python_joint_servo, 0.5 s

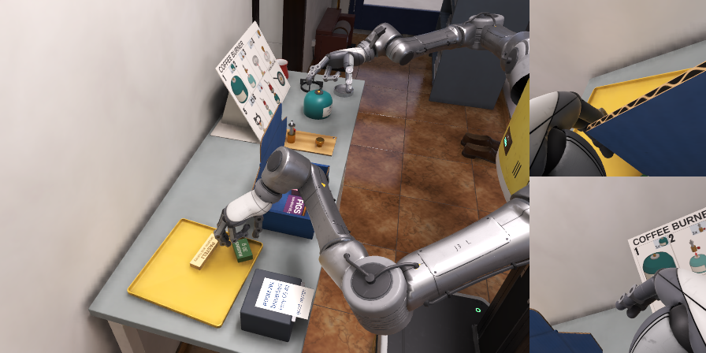R joints 5 80 -13 130 65 -24 85, 573 -304 260, 18 85 -50, 98 -21 0, 104, tips 9 -10 133, 26 112 135, 6 113 135, -11 43 71. L joints 55 41 -63 100 30 -94 97, 708 190 82, 0 0 -100, -85 -53 0, 55, tips 13 -15 134, 26 -86 135, 7 -87 135, -11 -43 72. Torso joints 721. Base. Camera 480 853 875, 19 -74 -65, -97 -24 0
right.servo_j([0.084, 1.401, -0.219, 2.265, 1.128, -0.422, 1.485])
right.gripper.move(0.104)
right.move_thumb(0.009, -0.010, 0.133)
right.move_index(0.026, 0.112, 0.135)
right.move_middle(0.006, 0.113, 0.135)
right.move_ring(-0.011, 0.043, 0.071)
left.servo_j([0.959, 0.708, -1.101, 1.742, 0.522, -1.634, 1.685])
left.gripper.move(0.055)
left.move_thumb(0.013, -0.015, 0.134)
left.move_index(0.026, -0.086, 0.135)
left.move_middle(0.007, -0.087, 0.135)
left.move_ring(-0.011, -0.043, 0.072)
torso.move(0.721)
base.move(0.000, 0.000, 0.000)

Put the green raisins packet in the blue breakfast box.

right.servo_j([0.084, 1.400, -0.220, 2.264, 1.128, -0.422, 1.484])
right.move_middle(0.007, 0.113, 0.135)
right.move_ring(-0.011, 0.043, 0.072)
left.servo_j([0.935, 0.689, -1.145, 1.694, 0.488, -1.582, 1.714])
left.move_middle(0.007, -0.086, 0.135)
